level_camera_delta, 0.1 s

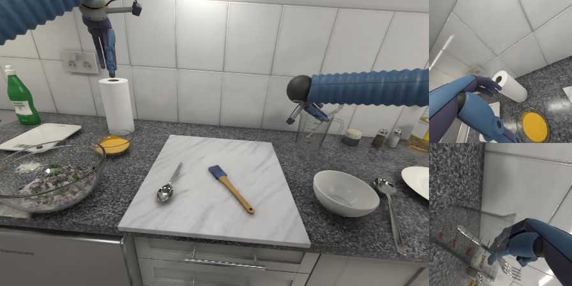R 447 271 753, 84 55 3, -3 0 100, 7, tips 14 28 144, 24 50 143, 6 50 143, -9 36 57. L -306 116 649, 0 100 0, 41 0 -91, 116, tips 15 27 139, 23 -111 142, 6 -111 142, -10 -112 137. Camera 400, 3 48 88, 100 -6 0

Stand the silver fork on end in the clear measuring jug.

R500500500500500500501t500500500i500500500m500501499r500499500 L500500500
